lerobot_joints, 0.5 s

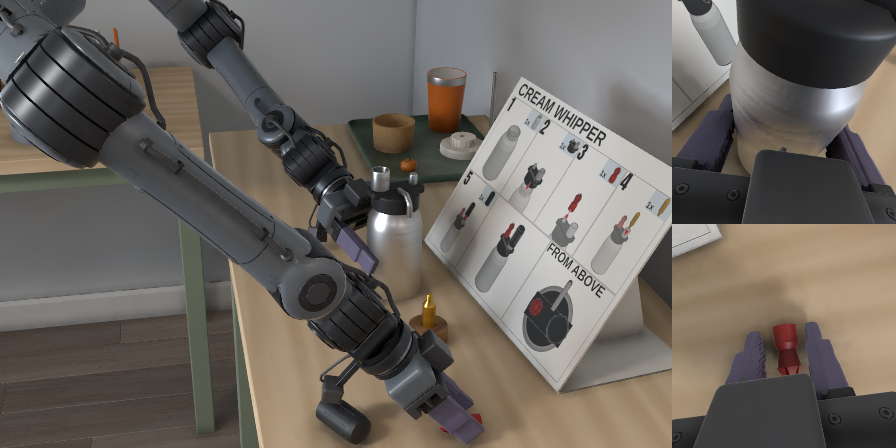R joints 74 53 -123 78 -3 -13 104, 619 -393 871, 66 10 -74, 15 -99 0, 38. L joints 35 25 -77 84 3 -13 46, 546 -66 907, 61 -69 -40, -75 -66 0, 78. Torso joints 607. Base. Camera 492 -1244 1549, -2 89 -45, 100 2 0
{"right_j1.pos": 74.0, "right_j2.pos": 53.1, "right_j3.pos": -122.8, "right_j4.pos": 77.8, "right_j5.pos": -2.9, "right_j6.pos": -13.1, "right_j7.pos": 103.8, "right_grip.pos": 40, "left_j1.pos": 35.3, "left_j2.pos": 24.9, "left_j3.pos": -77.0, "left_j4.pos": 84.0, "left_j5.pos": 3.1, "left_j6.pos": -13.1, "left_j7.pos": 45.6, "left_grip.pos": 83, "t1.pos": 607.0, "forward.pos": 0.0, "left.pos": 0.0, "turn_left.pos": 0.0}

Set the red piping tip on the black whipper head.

{"right_j1.pos": 73.9, "right_j2.pos": 53.1, "right_j3.pos": -122.8, "right_j4.pos": 77.8, "right_j5.pos": -2.9, "right_j6.pos": -13.0, "right_j7.pos": 103.8, "right_grip.pos": 20, "left_j1.pos": 35.3, "left_j2.pos": 24.9, "left_j3.pos": -76.9, "left_j4.pos": 84.0, "left_j5.pos": 3.0, "left_j6.pos": -13.2, "left_j7.pos": 45.7, "left_grip.pos": 73, "t1.pos": 607.0, "forward.pos": 0.1, "left.pos": 0.1, "turn_left.pos": 0.0}
